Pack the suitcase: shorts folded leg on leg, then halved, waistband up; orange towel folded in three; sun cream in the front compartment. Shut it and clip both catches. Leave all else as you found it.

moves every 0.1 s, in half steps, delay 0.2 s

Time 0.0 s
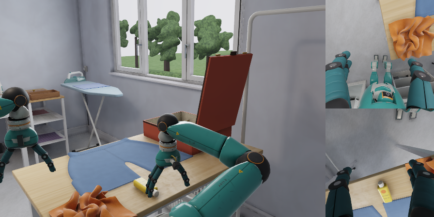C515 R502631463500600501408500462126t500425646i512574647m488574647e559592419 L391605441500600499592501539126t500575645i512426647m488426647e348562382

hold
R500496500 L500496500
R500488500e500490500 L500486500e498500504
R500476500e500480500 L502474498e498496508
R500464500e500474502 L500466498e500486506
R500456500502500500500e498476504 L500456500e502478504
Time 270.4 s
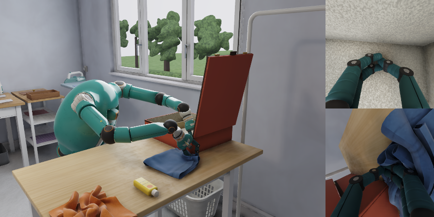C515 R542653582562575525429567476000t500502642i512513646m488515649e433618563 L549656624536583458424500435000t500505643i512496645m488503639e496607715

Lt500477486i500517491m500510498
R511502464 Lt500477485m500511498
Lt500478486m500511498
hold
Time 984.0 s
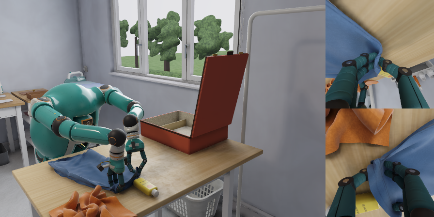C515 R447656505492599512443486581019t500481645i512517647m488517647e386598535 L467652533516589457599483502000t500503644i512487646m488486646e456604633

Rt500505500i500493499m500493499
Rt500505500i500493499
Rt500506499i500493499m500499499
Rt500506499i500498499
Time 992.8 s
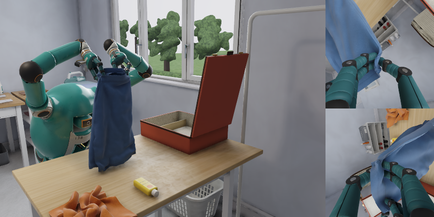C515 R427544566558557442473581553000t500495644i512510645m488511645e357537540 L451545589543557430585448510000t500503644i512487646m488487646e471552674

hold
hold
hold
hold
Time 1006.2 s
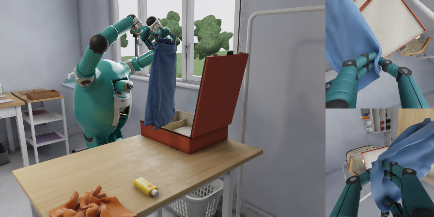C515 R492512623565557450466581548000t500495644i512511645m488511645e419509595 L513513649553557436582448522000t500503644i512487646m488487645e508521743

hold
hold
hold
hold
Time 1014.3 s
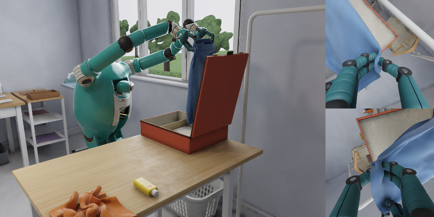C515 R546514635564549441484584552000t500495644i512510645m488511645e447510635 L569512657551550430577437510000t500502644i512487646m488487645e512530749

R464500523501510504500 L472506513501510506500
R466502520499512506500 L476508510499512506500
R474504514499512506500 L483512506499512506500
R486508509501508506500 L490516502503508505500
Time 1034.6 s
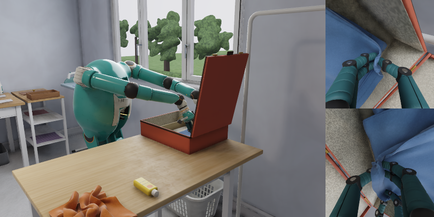C515 R550642632548584477455547576000t500495644i512511646m488511645e455574621 L574644654540587469587454481000t500502644i512487646m488488645e509582733

hold
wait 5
R500506498 L502506502
R502512498 L502512500
R504514499 L502516500500500500500
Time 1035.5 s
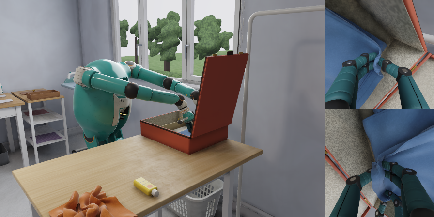C515 R550643632548584477455547576000t500495644i512511646m488511645e455574621 L574644654540586469586453482000t500502644i512487646m488488645e509582733

R504512499 L502514500
L502508500
R500502500
hold
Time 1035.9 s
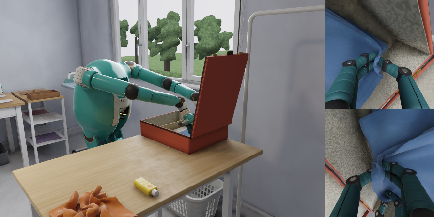C515 R551646632548584477455547576000t500495644i512511646m488511645e455576623 L574647653540586469587453482000t500502644i512487646m488488645e509583732

hold
Lt500478485
R500500500t500513492i500489495m500491496 Lt500489492i500513494m500510496
Rt500491499i500506499m500507500 Lt500511500i500496499m500494500
Rt500475501i500518501m500518501 Lt500527501i500484500m500483501
Rt500473502i500521502m500520502 Lt500529502i500481501m500481502
Rm500514501 Lm500486501
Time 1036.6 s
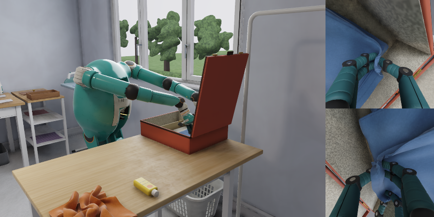C515 R551646632548584477455547576013t500486644i512516645m488517645e455576623 L574647654540586469587453482013t500513644i512483646m488482645e509583732

Rt500493500i500507500 Lt500508500i500494500m500494500
Ri500501500m500501500
hold
hold
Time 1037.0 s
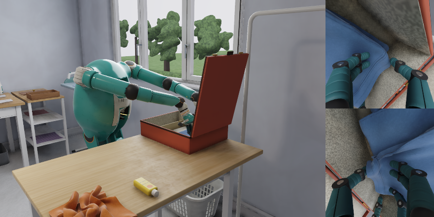C515 R551646632548584477455547576045t500468645i512530647m488531646e455576623 L574647654540586469587453482045t500532645i512470646m488469646e509583732

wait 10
R502490498 L502492500
R503480497 L503480497
R503468497 L505468497
R502462498 L504462499
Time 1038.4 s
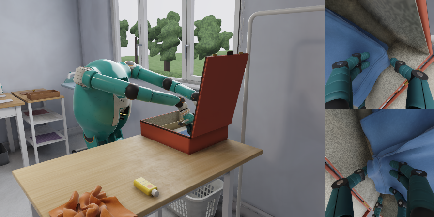C515 R551643632548584477455547576045t500468645i512530647m488530646e455575622 L575644653540586469586453481045t500532645i512470646m488469646e509582732

R502458498 L502458500
R500458500 L500456500
R498458500 L498456500
R497458503 L497456503
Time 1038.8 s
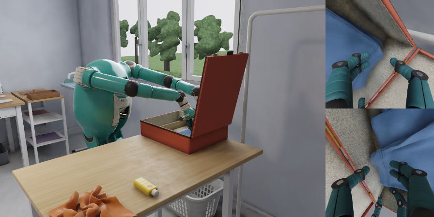C515 R552635631548584477455547576045t500468645i512530647m488530646e455570620 L575636653540586469586453481045t500532645i512470646m488469646e511578733

R497458503 L494458501500502502500
R497460503500500502500 L495462503
R495464503501498506500 L493464504503506503500
R491464504502496508500 L491464504505508505500
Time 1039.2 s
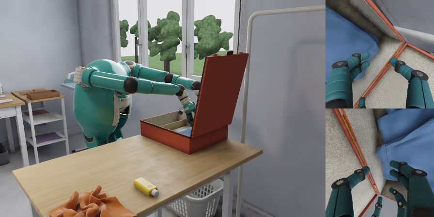C515 R551625632548585477454546576045t500468645i512530647m488530646e455564617 L574626654539587469587454480045t500532645i512470646m488469646e512574735

R485466506502496510500 L489464507508510506500
R481466508502496510500 L488466509508510506500
R477468509504496509500 L484466512506510507500
R475470508504496509500 L480468513506510507500
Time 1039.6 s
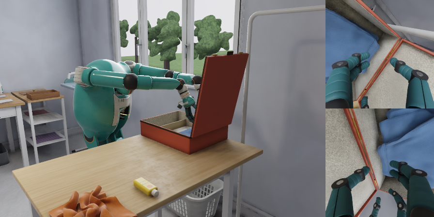C515 R547617634542588480449542575045t500468645i512530647m488530646e454559616 L571618655533590471587459471045t500532645i512470646m488469646e513569736

R471470509502496510500 L479470515508510506500
R468470511502496508500 L475470516508510506500
R462474513502496510500e490474482 L473472518506510507500
R461476511502498510500 L474474520506510507500
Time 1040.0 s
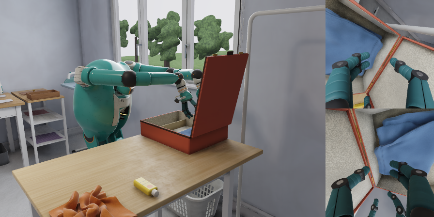C515 R541611636538591483445537574045t500468645i512530647m488530646e453555612 L567612658527592473586464464045t500532645i512470646m488469646e514565739

R464478512502498508500 L473476518508508506500
R468482511502496508500 L477480516505508505500
R473488508501498506500 L480486513503506503500
R481492506501500504500 L488492511503504503500
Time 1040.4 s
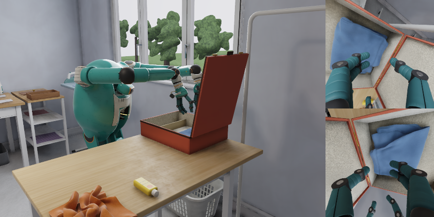C515 R532606638532593485440532573045t500468645i512530647m488530646e450551608 L560606663521595476584470456045t500532645i512470646m488469646e515562743

R491496504501500504500 L493496504
L498498500
hold
hold
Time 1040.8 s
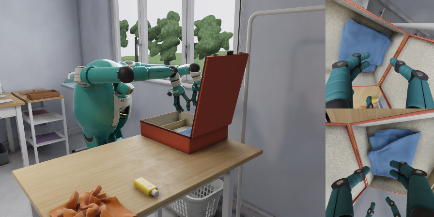C515 R530606639531594486440531574045t500468645i512530647m488530646e450550607 L559606664520595476584471455045t500532645i512470646m488469646e516562744

hold
E499501
E484502
E457504
E423506
E392509
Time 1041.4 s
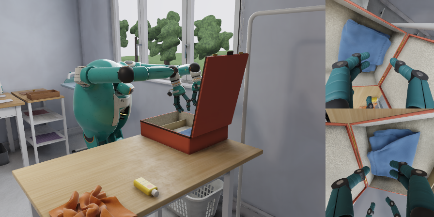C515 R530606639531594486440531574045t500468645i512530647m488530646e450550607 L559606664520595476584471455045t500532645i512470646m488469646e516562744

E370511
E361511
E364511
E381510
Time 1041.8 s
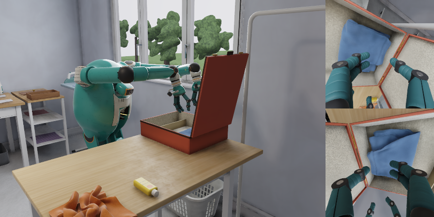C515 R530606639531594486440531574045t500468645i512530647m488530646e450550607 L559606664520595476584471455045t500532645i512470646m488469646e516562744

E408508
E444505
hold
hold
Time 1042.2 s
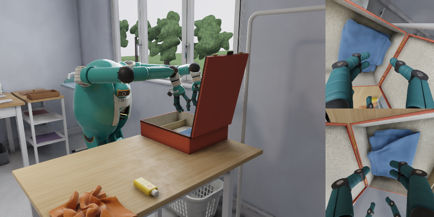C515 R530606639531594486440531574045t500468645i512530647m488530646e450550607 L559606664520595476584471455045t500532645i512470646m488469646e516562744

hold
hold
hold
hold
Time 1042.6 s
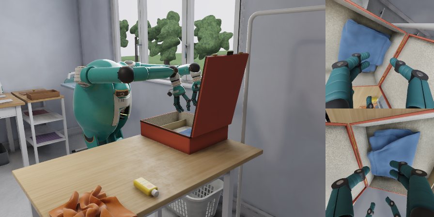C515 R530606639531594486440531574045t500468645i512530647m488530646e450550607 L559606664520595476584471455045t500532645i512470646m488469646e516562744

E501499
E516497
E544494
E577489
E601486
E609485
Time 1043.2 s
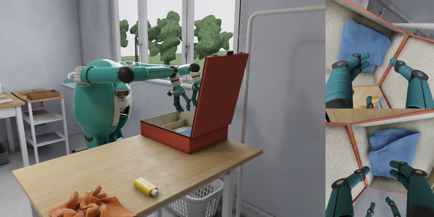C515 R530606639531594486440531574045t500468645i512530647m488530646e450550607 L559606664520595476584471455045t500532645i512470646m488469646e516562744

E596487
E566491
hold
hold
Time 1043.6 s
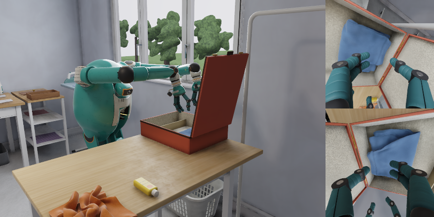C515 R530606639531594486440531574045t500468645i512530647m488530646e450550607 L559606664520595476584471455045t500532645i512470646m488469646e516562744

hold
hold
hold
hold
hold
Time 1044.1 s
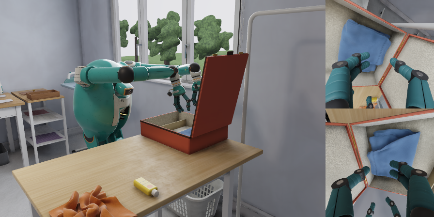C515 R530606639531594486440531574045t500468645i512530647m488530646e450550607 L559606664520595476584471455045t500532645i512470646m488469646e516562744

B499499500
B497497501
B494494502
B492491502
B489489502
B486486503
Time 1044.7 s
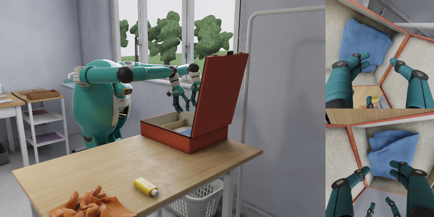C515 R528606639531594486439531573045t500468645i512530647m488530646e447550607 L556606664520595476585471455045t500532645i512470646m488469646e512562744

B484484504
B482481505
B480479506
B477477506
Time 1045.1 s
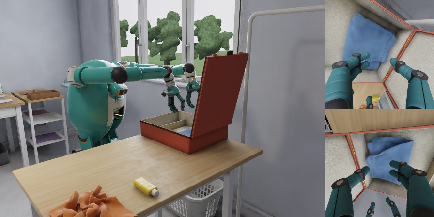C515 R518606637531594486438531573045t500468645i512530647m488530646e439550604 L546606662520595477585471456045t500532645i512470646m488469646e502562742

B475475506
B473472507
B471470508
B470469508
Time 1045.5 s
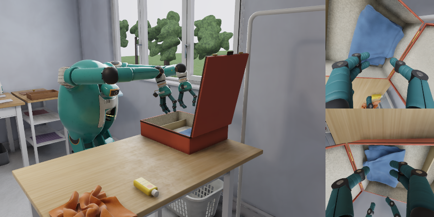C515 R506606635531594487437531571045t500468645i512530647m488530646e426550600 L534606660521595477586471458045t500532645i512470646m488469646e487562739

B469467508
B467465509
B465464509
B464464509
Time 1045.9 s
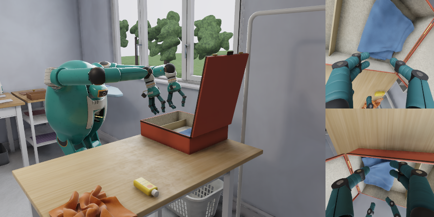C515 R489606631531594487435531570045t500468645i512530647m488530646e410550594 L516606657521595477587471460045t500532645i512470646m488469646e467562735

B463463509
B463462510
B463461510
B462460510
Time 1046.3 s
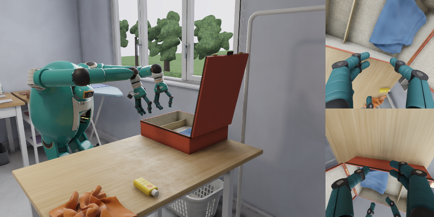C515 R466606625532594488433531568045t500468645i512530647m488530646e391550587 L492606653522595478588471463045t500532645i512470646m488469646e444562729

B461460510
B461460510
B462460510
B463461510
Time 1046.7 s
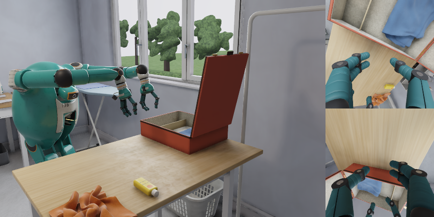C515 R448606620532594489431531566045t500468645i512530647m488530646e372550579 L473606648523595479589471465045t500532645i512470646m488469646e420562723

B463462510
B463462509
B464463509
B465464509
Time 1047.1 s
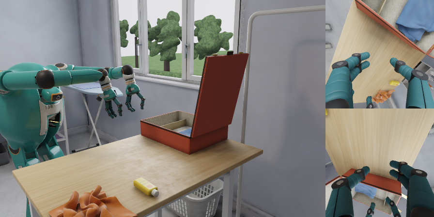C515 R428606614532594490429531564045t500468645i512530647m488530646e353550570 L453606642523595479590471468045t500532645i512470646m488469646e397562715

B466465509
B468467509
B470469508
B471470507
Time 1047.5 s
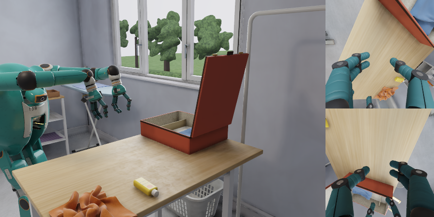C515 R408606607533594491427531562045t500468645i512530647m488530646e336550562 L431605636524595480591471471045t500532645i512470646m488469646e376562708

B472472507
B475474507
B477476506
B479478505
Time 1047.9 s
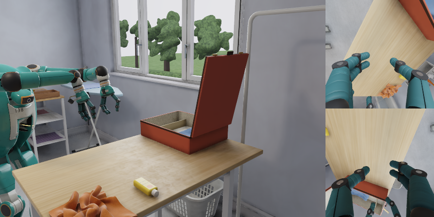C515 R395606602533594492426531560045t500468645i512530647m488530646e323550555 L418605632524595481592471472045t500532645i512470646m488469646e360562702

B481481505
B483483505
B486486504
B489488503
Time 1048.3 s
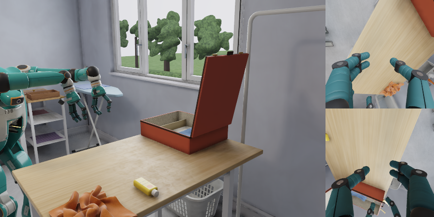C515 R385606598533594493425531559045t500468645i512530647m488530646e314550550 L408605628525595481592471474045t500532645i512470646m488469646e348562698

B491491502
B493494501
B496496501
hold
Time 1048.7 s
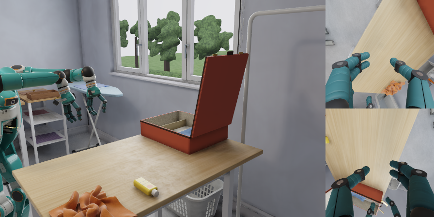C515 R380606596533594493425531558045t500468645i512530647m488530646e309550547 L403606626525595481592471474045t500532645i512470646m488469646e343562695

B500498501
B499496503
B498493505
B497490507
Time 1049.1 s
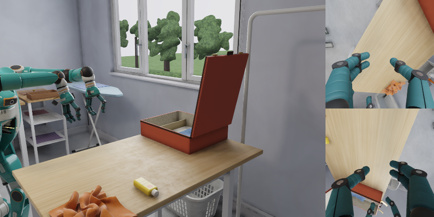C515 R380606596533594493424531558045t500468645i512530647m488530646e309550547 L402606626525595481592471475045t500532645i512470646m488469646e342562695

B496487509
B495485511
B494483512
B493480513
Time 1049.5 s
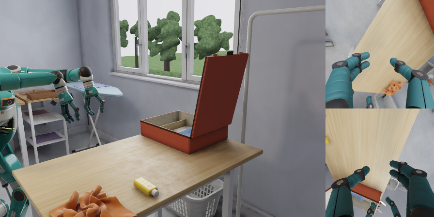C515 R378606595533594494423531556045t500468645i512530647m488530646e308550544 L399606626525595482593471478045t500532645i512470646m488469646e337562693

B493478515
B493476517
B492474519
B491472520
